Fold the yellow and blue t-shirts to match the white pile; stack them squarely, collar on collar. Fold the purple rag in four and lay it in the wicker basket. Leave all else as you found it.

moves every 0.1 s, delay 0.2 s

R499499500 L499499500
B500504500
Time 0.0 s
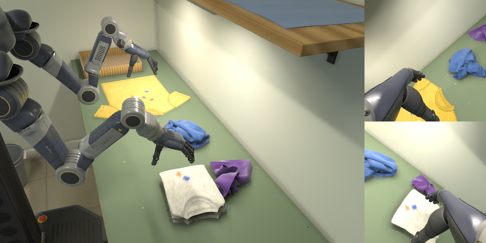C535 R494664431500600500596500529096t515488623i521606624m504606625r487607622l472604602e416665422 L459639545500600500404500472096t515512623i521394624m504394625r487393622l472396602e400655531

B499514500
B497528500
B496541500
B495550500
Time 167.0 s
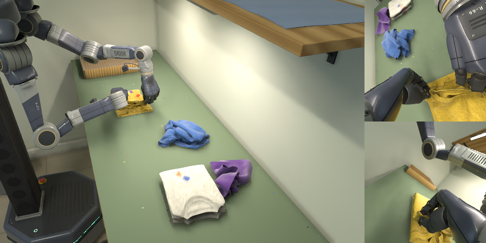C535 R424686557491588546484453587000t515533624i522548625m504548626r488547622l472549609e375668468 L458686566479592535452460578000t515458626i521444626m504447627r488453622l472451609e389637601

hold
hold
hold
hold
R499499501 L498499501
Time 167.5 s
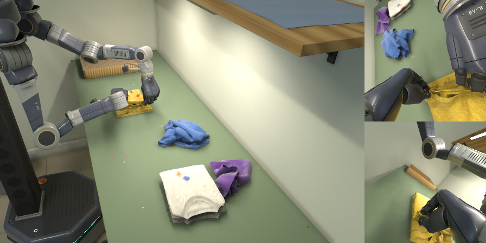C535 R424686557491588546484453587000t515533624i522548625m504548626r488547622l472549609e375668468 L458686565479591535452460578000t515458626i521444626m504447627r488453622l472451609e389637601

hold
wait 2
R499501499 L500500498501499501500
R500502497501500500500 L501502496
R501503495503500500500 L501503494501500500500
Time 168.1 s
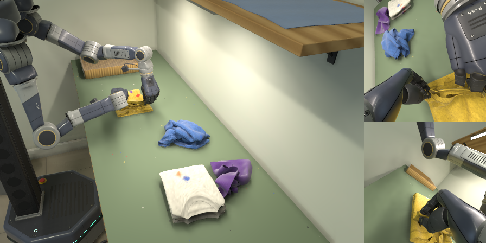C535 R425686557491588546484453587000t515533624i522548625m504548626r488547622l472549609e375668468 L458686566479591535452459578000t515458626i521444626m504447627r488453622l472451609e390636600

R501504494503500500500 L502504492502500501500
R501505494503500501500 L503504491502500501500
R501505494503500501500 L503503491502500500500
R501503495 L502503493
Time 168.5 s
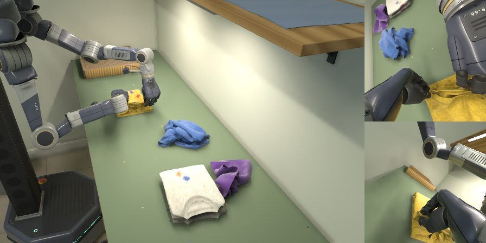C535 R425688555491586549484450585000t515533624i522548625m504548626r488547622l472549609e373669469 L459688563477590537453456577000t515458626i521444626m504447627r488453622l472451609e392634596

R500502497501500500500 L501502496501501501500
R499501498 L500501498
hold
hold
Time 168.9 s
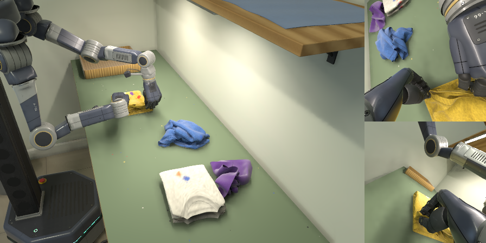C535 R426689553490585552484447583000t515533624i522548625m504548626r488547622l472549609e372669469 L461689560476589539454454576000t515458626i521444626m504447627r488453622l472451609e393632593

L499499501
Ri498490496m500494497
Rt501513496i499496498m500499498r499504500l499504501 Lt501487495i500508497m500504497r499496500l499496501
Rt501504499i500507500m500508499r499510500l499508501 Lt500501498i500499498m500496498r499490500l499489501
Rt501498500i500515501m500513500r500514500l499514501 Lt500510499i500494499m500490498r500486500l501488500
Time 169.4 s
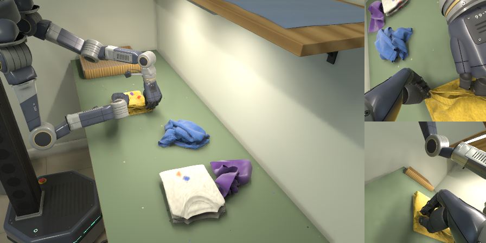C535 R426689553490585552484447583000t515533624i521548625m504548626r488547622l472549609e372669469 L461689560476589539454454576000t515458626i521444626m504447627r488453622l472451609e393632593

Rt500496500i500516501m500513500l500510500 Lt500512499i500493499m501490498r501490500l501489500
Rt500495501i500513500m500509500r500508500 Lt500512499i500493500r501492500l500492499
Ri500504500m500504500r500504500l501504499 Lt500505500i500497500m500497500r500496500l500495500
Rt500499500m500501500
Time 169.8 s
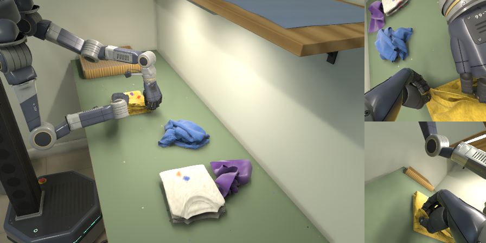C535 R426689553490585552484447583016t515531624i521562626m504562625r488561622l471562610e372669469 L461689560476589539454454576014t515467624i521438625m504438625r488440622l472438610e393632593

Rt500501500i500498500 Lm500501501
hold
hold
hold
R500500498 L499499498
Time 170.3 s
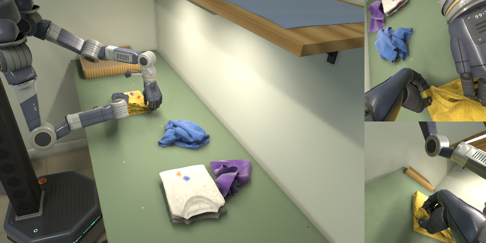C535 R426689553490585552484447583018t515530625i521563626m504564625r487564622l472566609e372669469 L461689560476589539454454576019t515470624i521436625m504437626r488436622l472434610e393632593

R501500496 L500499495
R502499492 L502499492
R503498490 L503499490
R503498488499500500500 L503498488499500499500
R503498487498500499500 L503497489
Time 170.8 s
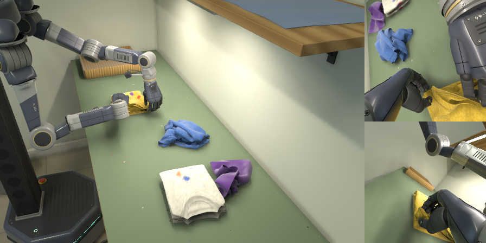C535 R427689550490585552485447583018t515530625i521563626m504564625r487564622l472566609e372669468 L462689557476589539454454576019t515470624i521436625m504437626r488436622l472434610e394630589

R504496487496500499500 L503495489498500498500
R503493488495500499500 L503493491496500498500
R502487493493501499500 L501487495494500497500
R500481497491503499500 L499481500493500495500
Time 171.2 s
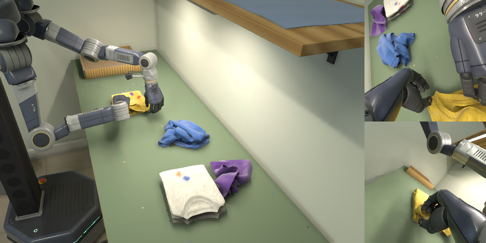C535 R429688544491587548484451586018t515531625i521563626m504564625r487564622l472566609e373668466 L464688552478590537453457577019t515470624i521436625m504437626r488436622l472434610e395629586

R497473500490504498500e513493489 L498473505492500494500e495507524
R496468501489504498500e518490488 L497468508491500495500
R497470502490504499500e520490491 L496470510491500495500
R496474504492505499500e520490494 L495475512492500496500
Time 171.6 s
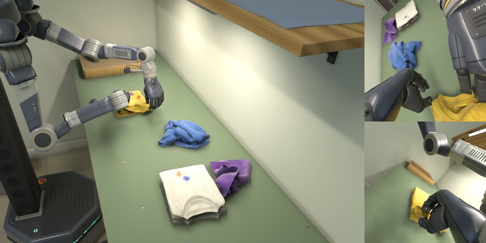C535 R429679542495593536487463592018t515531625i521563626m504564625r487564622l472566609e378665462 L464678552485595526450470581019t515470624i521436625m504437626r488436622l472434610e393632596

R495477508492505499500 L493478517493500496500
R493480512492505500500 L491480524494500496500
R491482517493505500500 L489482531494500497500
R489483521493505499500 L487483537493500497500
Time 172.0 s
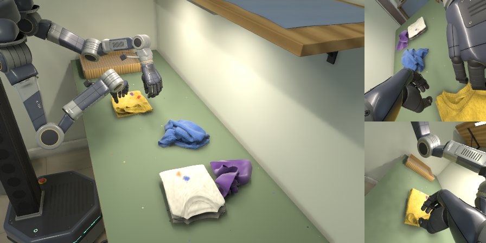C535 R428668544498597523494477597018t515531625i521563626m504564625r487564622l472566609e388661460 L462668558492599514449483584019t515470624i521436625m504437626r488436622l472434610e388636605

R488484524493506499500 L485485543493500496500
R487486526493506500500 L484487546494500496500
R489490523494504500500 L485490539495500498500
R492494517496503500500 L489494529497500499500
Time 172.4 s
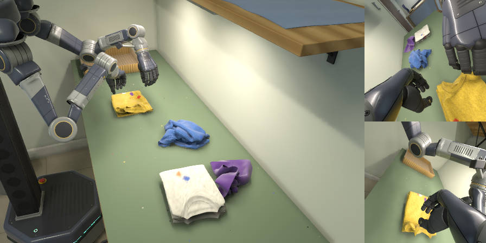C535 R424661553500599512502488599018t515531625i521563626m504564625r487564622l472566609e400655465 L457661575498600504448495585019t515470624i521436625m504437626r488436622l472434610e380642616

R496497509 L494498514
R498499502 L498499503500500500500
hold
hold
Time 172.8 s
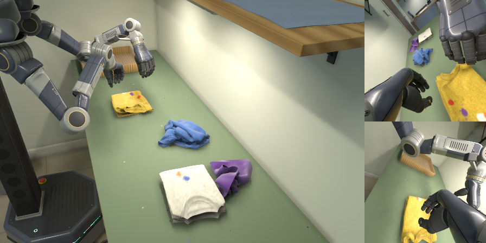C535 R421658560500600507506493600018t515531625i521563626m504564625r487564622l472566609e405652469 L454659585500600500448500585019t515470624i521436625m504437626r488436622l472434610e376644619

hold
hold
R497505509499498499500t500493500i500507500m500506500r500507500l500507500 L495505505499501500500t500507500i500493500m500493499r500493500l500493500
R494511520498496499500 L490511511499502499500
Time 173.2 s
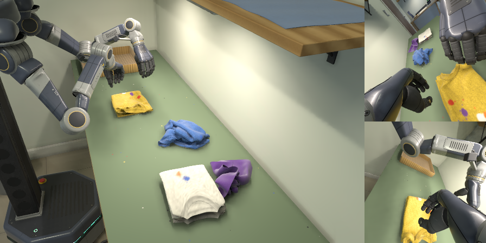C535 R421658560500600507506493600018t515531625i521563626m504564625r487564622l472566609e405652469 L454658585500600500448500585019t515470624i521436625m504437626r488436622l472434610e377643619

R491517531496493500500r500506500 L486517517498502498500i500495500m500494500
R489522538495491500500m500502500e517489528 L483521521497503498500
R489523539495491499500 L483523521496504499500
R490522535495491499500 L485523518497504499500
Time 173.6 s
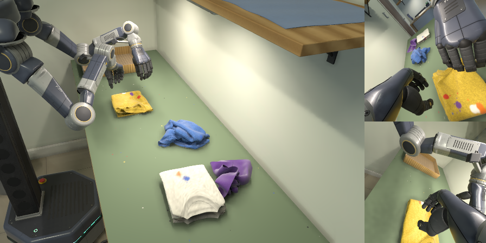C535 R418666572500600501496499600031t515524625i521570626m504570625r487571622l472572609e410649478 L449666592502600497451504587032t515477624i521430625m504430625r488429622l472427610e369649621

R491521529495490499500 L487522514497504498500
R493520522496490499500 L489521511497504498500
R495520515497492499500 L492520508497503499500e490505502
R497519509497493499500 L494519504498503499500
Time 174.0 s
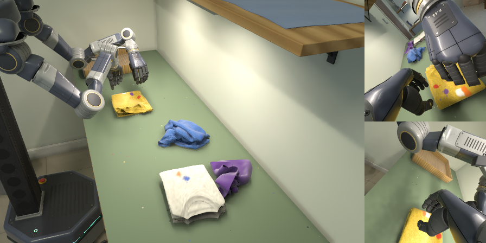C535 R415676586502600493481507598032t515524625i521570626m504570625r487571622l472572609e414645491 L443676599505600491457510589032t515477624i521430625m504430625r488429622l472427610e362654621

R499518504498495500500 L496519501499502499500
R500518502499497500500 L498518500
R499518500499497499500 L498517499
R499517500499498499500 L498516499499501500500
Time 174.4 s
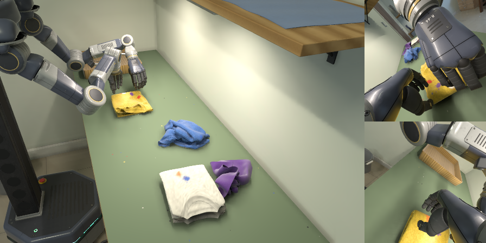C535 R414685588503599489473511596032t515524625i521570626m504570625r487571622l472572609e413646495 L442685600505599488459513590032t515477624i521430625m504430625r488429622l472427610e359657620

R499516501499498500500 L498516500
R499515500499498500500 L499515500
R500512500499498499500 L499512499
R500508499 L499507499
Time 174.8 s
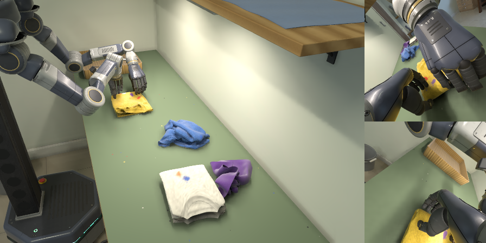C535 R414692589504599487470514594032t515524625i521570626m504570625r487571622l472572609e412647496 L441692600505599487460514591032t515477624i521430625m504430625r488429622l472427610e358658619

L499503499
L499501499
Rt500499500
hold
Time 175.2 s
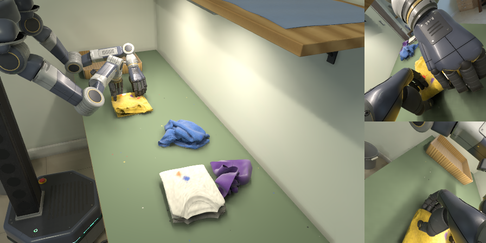C535 R414694589505599486469514594032t515524624i521570626m504570625r487571622l472572609e411648496 L441694600505599487460514591032t515477624i521430625m504430625r488429622l472427610e357658619

hold
R499501499503500501500e500501495 L499501499503501501500
R500502499505500502500 L500502499505501502500i500499501
R500502498504500501500 Lm499500500
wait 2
